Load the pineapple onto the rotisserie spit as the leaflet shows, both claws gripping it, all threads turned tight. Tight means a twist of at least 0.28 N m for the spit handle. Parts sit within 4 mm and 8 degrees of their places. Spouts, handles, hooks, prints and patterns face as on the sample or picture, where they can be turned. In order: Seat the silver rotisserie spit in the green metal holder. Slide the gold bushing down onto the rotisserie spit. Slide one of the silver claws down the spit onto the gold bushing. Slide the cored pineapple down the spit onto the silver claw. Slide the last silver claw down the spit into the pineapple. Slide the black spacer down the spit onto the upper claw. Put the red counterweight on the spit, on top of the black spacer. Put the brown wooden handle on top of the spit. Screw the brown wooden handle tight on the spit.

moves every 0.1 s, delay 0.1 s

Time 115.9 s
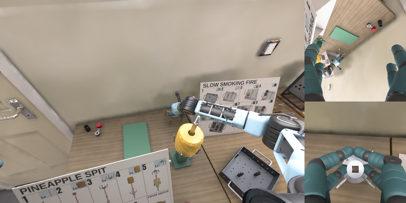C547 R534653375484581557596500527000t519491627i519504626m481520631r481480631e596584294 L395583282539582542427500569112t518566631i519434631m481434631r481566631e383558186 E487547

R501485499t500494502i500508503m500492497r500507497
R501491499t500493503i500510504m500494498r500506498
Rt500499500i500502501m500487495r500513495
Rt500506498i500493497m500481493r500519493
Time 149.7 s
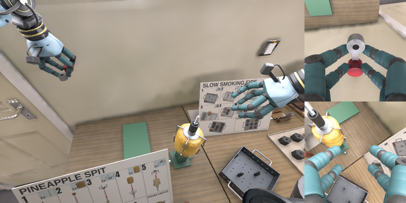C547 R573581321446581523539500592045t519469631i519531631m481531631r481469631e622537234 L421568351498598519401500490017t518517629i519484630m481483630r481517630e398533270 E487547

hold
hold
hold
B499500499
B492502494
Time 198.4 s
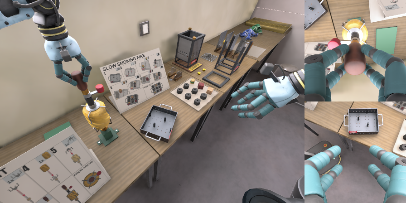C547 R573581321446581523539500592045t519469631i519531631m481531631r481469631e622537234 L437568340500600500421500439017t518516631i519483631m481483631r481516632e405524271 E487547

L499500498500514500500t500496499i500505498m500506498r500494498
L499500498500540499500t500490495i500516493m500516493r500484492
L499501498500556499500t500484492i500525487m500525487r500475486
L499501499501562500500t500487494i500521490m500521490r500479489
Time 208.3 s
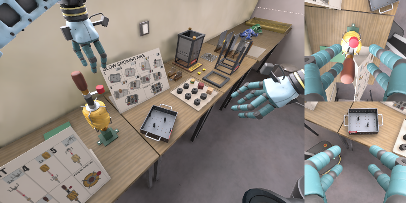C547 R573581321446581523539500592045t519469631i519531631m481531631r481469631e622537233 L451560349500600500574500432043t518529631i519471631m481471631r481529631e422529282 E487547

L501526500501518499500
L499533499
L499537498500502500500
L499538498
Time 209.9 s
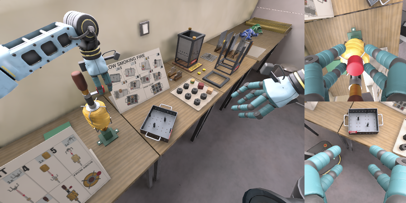C547 R573581321446581523539500592045t519469631i519531631m481531631r481469631e622537233 L452586349500600500552500414026t518521630i519479630m481479631r481522631e414542283 E487547

L497499502500493500500t500491497i500513495m500516494r500484494
L495499506500487500500t500505503i500492503m500499501r500501501
L492500508500482500500t500506502
L491500508500481500500
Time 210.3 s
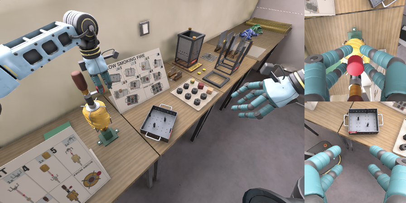C547 R573581321446581523539500592045t519469631i519531631m481531631r481469631e622537233 L451586351500600500560500420015t518516630i519486629m481479631r481521631e415542283 E487547

L492500506500483500500
L493499504501487500500r500499500
L495499502501492500500
Lr500498500
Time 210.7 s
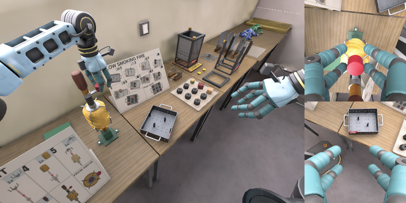C547 R573581321446581523539500592045t519469631i519531631m481531631r481469631e622537233 L448586354500600500574500433026t518521631i519479631m481478632r481522631e417542284 E487547

hold
hold
L500500498t500506500i500494500m500495499r500505499
Lm500494499r500506499
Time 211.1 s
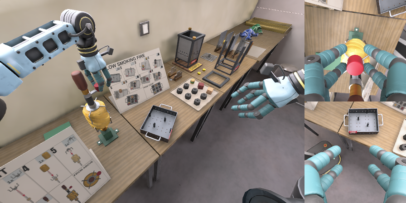C547 R573581321446581523539500592045t519469631i519531631m481531631r481469631e622537233 L448586354500600500575500434026t518521631i519479631m481478632r481522632e417542284 E487547

hold
Lm500498500
L499499498r500501500
L499495498
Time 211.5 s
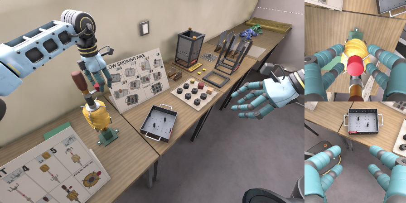C547 R573581321446581523539500592045t519469631i519531631m481531631r481469631e622537233 L448586354500600500575500434037t518527631i519474631m481473631r481527631e417542284 E487547

L499489498
L499479499
L499471499
L499465498
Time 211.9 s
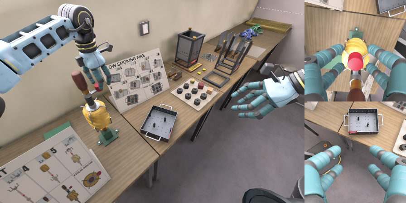C547 R573581321446581523539500592045t519469631i519531631m481531631r481469631e622537233 L448582354500600500575500434037t518527631i519473631m481473631r481527631e417540284 E487547

L499462498
L499461498
L499462497500499500500t500497500i500503500m500503500r500497500
L498467496500492500500t500494499i500510498m500510498r500490498
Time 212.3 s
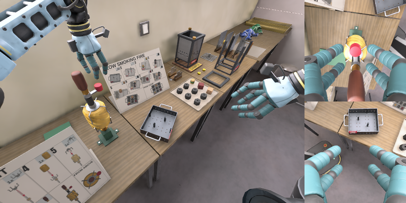C547 R573581321446581523539500592045t519469631i519531631m481531631r481469631e622537233 L448568354500600500575500434037t518527631i519473631m481473631r481527631e422535284 E487547

L496473494500484500500t500498500i500502500m500503500r500497500
L493483491500471500500t500493498i500512497m500512497r500489497
L490491488500461500500t500501501i500497501m500498501r500502501
L488498486500454500500
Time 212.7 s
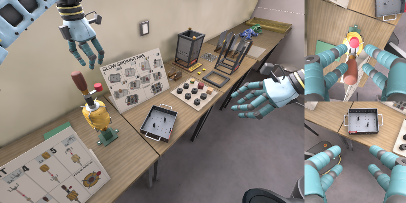C547 R573581321446581523539500592045t519469631i519531631m481531631r481469631e621537233 L446560352500600500589500454023t518521630i519482630m481482630r481519629e424530283 E487547

L487500485499451500500e480496491
L487500485499450500500r500503501
L488499485499449500500m500498500
L489500485500449500500
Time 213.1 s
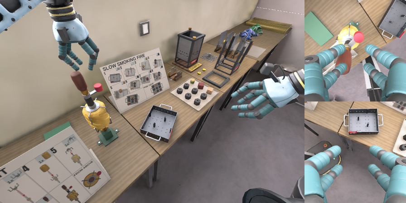C547 R573581321446581523539500592045t519469631i519531631m481531631r481469631e622537233 L443559348500600500599500512031t518524631i519476631m481477631r481523631e417529280 E487547

L488500485500449500500
L488500485500450500500
L488500485500451500500
L490504487500458500500
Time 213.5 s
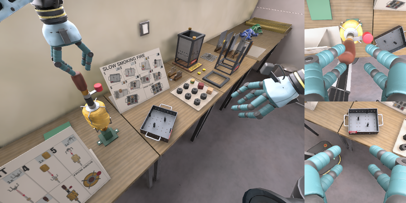C547 R573581321446581523539500592045t519469631i519531631m481531631r481469631e622537234 L439559343500600501574500568031t518524631i519476631m481476631r481524631e410528276 E487547

L492509490499467500500
L495516493499480499500
L497520496
L498518498500497500500
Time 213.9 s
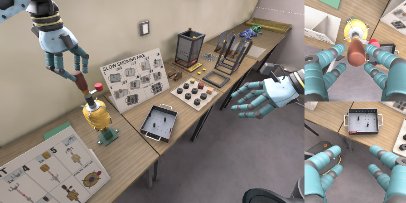C547 R573581321446581523539500592045t519469631i519531631m481531631r481469631e622537234 L436563340500600500544500590031t518524631i519476631m481476631r481524631e405529274 E487547

L499513499
L499507499
hold
L499500498
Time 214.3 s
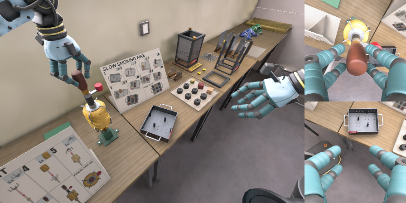C547 R573581321446581523539500592045t519469631i519531631m481531631r481469631e622537234 L436568340500600500543500590031t518524631i519476631m481476631r481524631e403531273 E487547

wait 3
Lt500499500i500501500r500499500
L499499498500495500500t500495498i500508498m500507498r500492498
L500499499500477500500t500498500i500502500m500502500r500498500
L500500499500455500500t500494499i500509498m500508498r500491498
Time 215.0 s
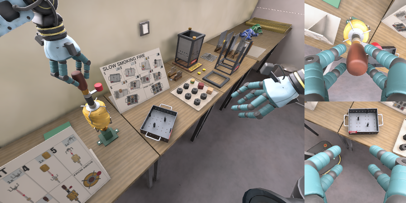C547 R573581321446581523539500592045t519469631i519531631m481531631r481469631e622537234 L436568340500600500540500592025t518521630i519480630m481479630r481521631e403531273 E487547

L500500500500440500500t500490497i500515495m500515495r500484495
L500500499500434500500t500501501i500498501m500498501r500502501e503493499
L501500499500433500500t500505502i500493502r500507502
L501499499500433500500t500501501i500500501m500499501r500499500
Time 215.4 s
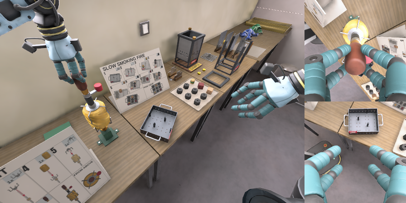C547 R573581321446581523539500592045t519469631i519531631m481531631r481469631e622537234 L437568340500600500470500595018t519518630i519484630m481483630r481516630e403530273 E487547

L500500499500433500500t500490497i500515495m500514496r500485495
L499500499500436500500t500483493i500526489m500525490r500474489
L499499499500455500500t500484493i500525487m500525488r500474487
L499499499500481500500
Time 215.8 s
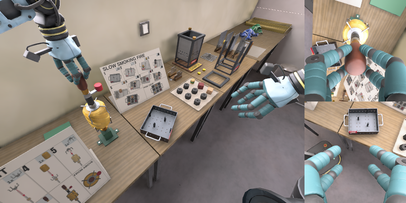C547 R573581321446581523539500592045t519469631i519531631m481531631r481469631e622537234 L437568341500600500411500546010t519513629i519488629m481487629r481513630e404528273 E487547

L499499498500516500500
L499500498501543500500t499488495
L499500498501560500500
L499500498500566500500
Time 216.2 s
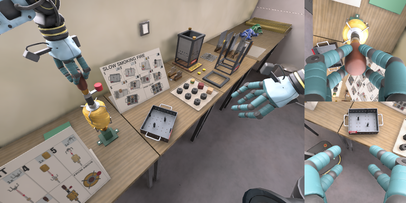C547 R573581321446581523539500592045t519469631i519531631m481531631r481469631e622537233 L437568341500600500417500556009t519512629i519488629m481487629r481513630e404528273 E487547

L499501499500567500500e501503502
L499501499500567500500
L499501499500567500500
L499501498500567500500
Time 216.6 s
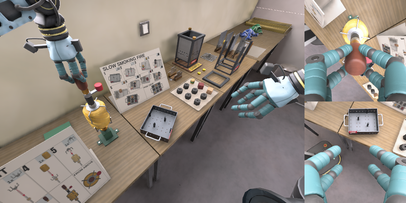C547 R573581321446581523539500592045t519469631i519531631m481531631r481469631e622537234 L437568341500600500493500600008t519512629i519488629m481487629r481513630e404530273 E487547

L499501498500567500500
L499501498500567500500
L499500499500567500500
L499500499500567500500
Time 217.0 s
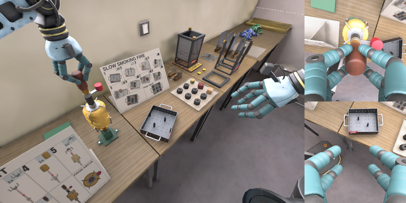C547 R573581321446581523539500592045t519469631i519531631m481531631r481469631e622537234 L437568341500600500569500573008t519512629i519488629m481487629r481513630e403532274 E487547

L499501499500567500500
L499501498501567500500
L499501498501567499500
L499501498500567499500e500501501
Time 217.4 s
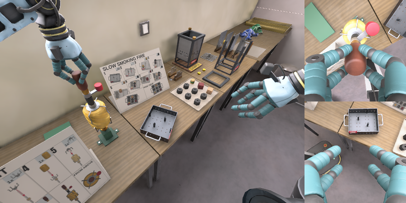C547 R573581321446581523539500592045t519469631i519531631m481531631r481469631e622537234 L437568341500600500600500499008t519512629i519488629m481487629r481513630e403534275 E487547

L498501499500567500500t499489495r500475486
L499500499500564500500
L499500499500545500500
hold
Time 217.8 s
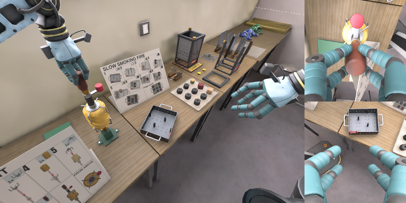C547 R573581321446581523539500592045t519469631i519531631m481531631r481469631e622537234 L437569341500600500570500429008t520512628i519488629m481489629r481513630e403534275 E487547

L500500499501508500500t498489495m500518490r500477488
hold
hold
hold
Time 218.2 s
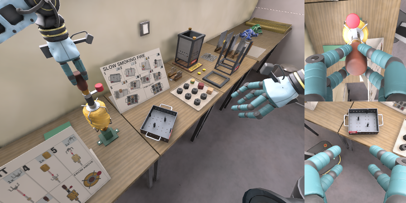C547 R573581321446581523539500592045t519469631i519531631m481531631r481469631e622537234 L437569341500600500562500421007t521511628i519488629m481491628r481513629e403535275 E487547

L501500499500515500500
L501500499500528500500
L501500499500538500500
L501500499500539500500
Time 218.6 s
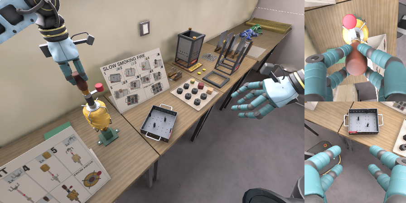C547 R573581321446581523539500592045t519469631i519531631m481531631r481469631e622537234 L437569341500600500546500411007t521510628i519488629m481492628r481513629e403535275 E487547

L501500499500528500500
hold
hold
hold
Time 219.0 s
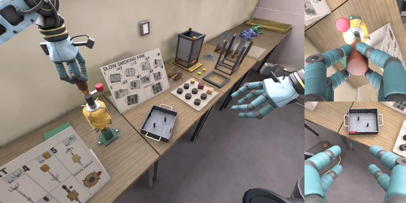C547 R573581321446581523539500592045t519469631i519531631m481531631r481469631e622537233 L437569341500600500519500402004t523508627i519488629m481495627r481512629e403536275 E487547

L502499498500503500500
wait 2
Lt496493496i500522488m500512492
Lt496498499i500514494m500504497r500486494
Lt496511502i500497499m500489502r500503499
Lt496520504i500485502m500477505r500515502
Lt496522504i500483502m500477504r500517502
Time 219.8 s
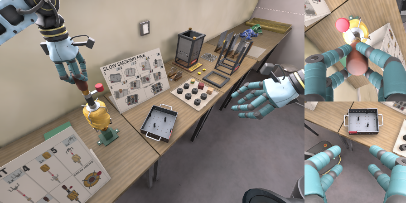C547 R573581321446581523539500592045t519469631i519531631m481531631r481469631e622537233 L437569341501600500518500402006t523509627i519487629m481493627r481514630e403536275 E487547

Lt498519502m500481502r500515501
Lt499506500i500493500m500492500r500507500
Lt499500500i500498500m500498500r500502500
Lm500501500r500499500
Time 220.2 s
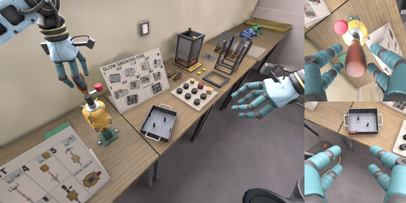C547 R573581321446581523539500592045t519469631i519531631m481531631r481469631e622537234 L437569341500600500517500401045t519532631i519471631m481470631r481530631e403536275 E487547

L499497498t500498500
L499493498t500503500i500496500m500497500r500503500
L498485496e504487499
L497478493e504482497
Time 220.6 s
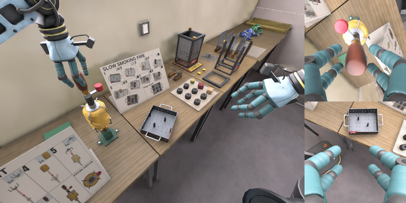C547 R573581321446581523539500592045t519469631i519531631m481531631r481469631e622537233 L437568341500600500517500401044t519530631i519470631m481470631r481530631e403535275 E487547

L496472487e500479491
L493470479e494478485
L490473469e486477476
L487479460e478482470
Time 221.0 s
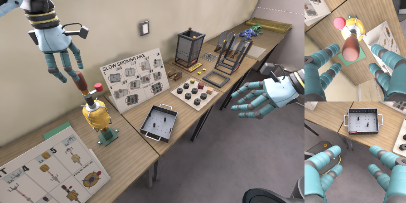C547 R573581321446581523539500592045t519469631i519531631m481531631r481469631e622537233 L436560338500600500517500401050t518533631i519467631m481467631r481533631e403529272 E487547

L485487454e473491468
L485494453e471499468
L486498458
L489500464499500500500
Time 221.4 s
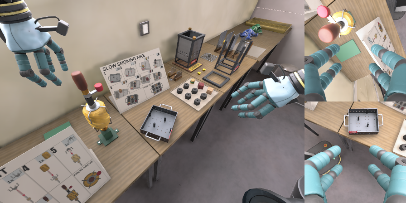C547 R573581321446581523539500592045t519469631i519531631m481531631r481469631e622537234 L431554323500600501517501401050t518533631i519467631m481467631r481533631e393524261 E487547

L492500474
L495500482
hold
hold
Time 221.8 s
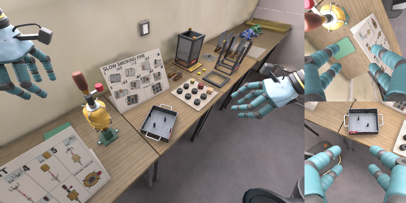C547 R573581321446581523539500592045t519469631i519531631m481531631r481469631e622537234 L428554313500600501517501401050t518533631i519467631m481467631r481533631e388526254 E487547

L499500498
hold
hold
hold
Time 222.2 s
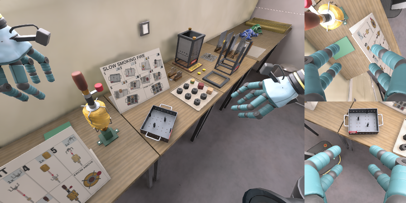C547 R573581321446581523539500592045t519469631i519531631m481531631r481469631e622537234 L428554312500600500517500401050t518533631i519467631m481467631r481533631e387526253 E487547

hold
hold
hold
hold
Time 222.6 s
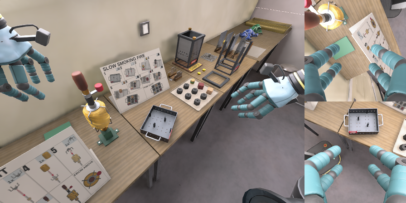C547 R573581321446581523539500592045t519469631i519531631m481531631r481469631e622537234 L428554312500600500517500401050t518533631i519467631m481467631r481533631e387526253 E487547

done
